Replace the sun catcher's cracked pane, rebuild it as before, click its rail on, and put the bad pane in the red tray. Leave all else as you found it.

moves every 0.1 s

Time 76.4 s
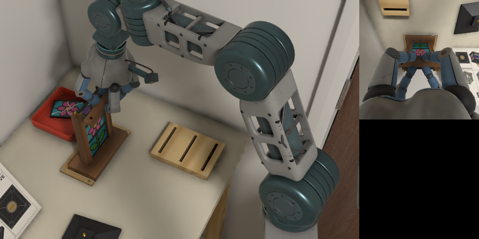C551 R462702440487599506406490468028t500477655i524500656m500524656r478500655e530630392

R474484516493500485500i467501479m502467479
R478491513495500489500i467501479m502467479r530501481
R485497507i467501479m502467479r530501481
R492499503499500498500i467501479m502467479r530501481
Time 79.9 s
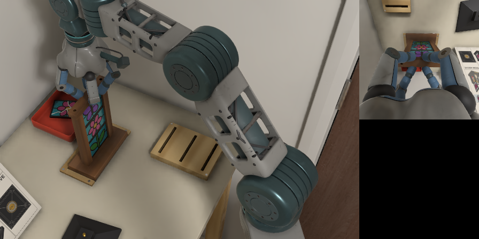C551 R453705445499600501405499468028t500476655i524500655m500523656r477500656e510639400

R500513501499500499500
R500509501
R500505501
R500502500
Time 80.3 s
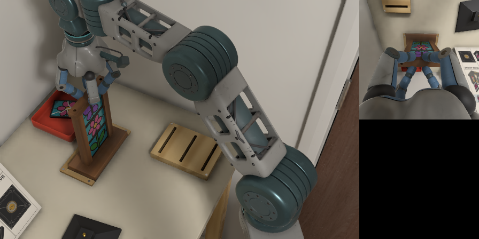C551 R453704445499600500405499468029t500476655i524500655m500523656r477500656e510639400

R500499500
hold
R500499500
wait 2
Rt500511495i482500491m500482491r517500491
Rt500501500i499500500m500501500r499500500
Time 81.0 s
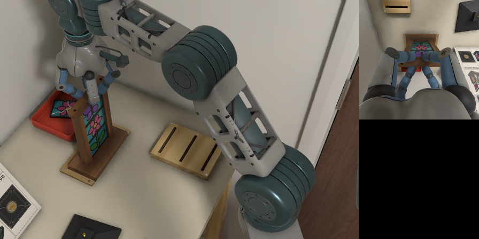C551 R453704445499600500405500468029t500475655i524500656m500524656r477500656e510639400

Rt500498500i502500500m500502500r498500500
Rt500496500i504500500m500504500r496500500
Rt500492500i508500500m500508500r491500500
Rt500490501i509500500m500510500r489500500
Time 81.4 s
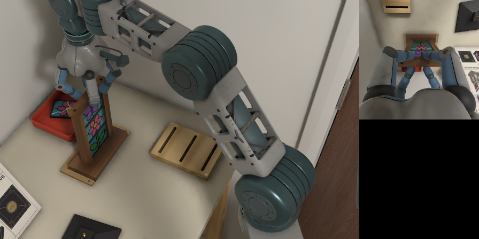C551 R453704445499600500405500468040t500470655i529500656m500529656r471500656e510639400

Rt500492502i508500501m500508501r491500501
R500500500t500497501i504500501m500504501r496500501
R500496500t500500501
R500488500
